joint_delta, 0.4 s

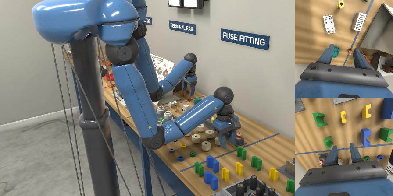R joints -17 7 112 0 -113 -101, 463 -97 961, 10 3 -99, -87 -48 -11, 39. L joints 43 7 111 -12 -113 -13, 342 519 964, -7 20 -98, -56 80 21, 62. Torso joints 752. Base. Camera 237 -1146 1623, -9 92 -38, 99 6 -8

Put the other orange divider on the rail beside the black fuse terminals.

L551623308479511314500 B500500500
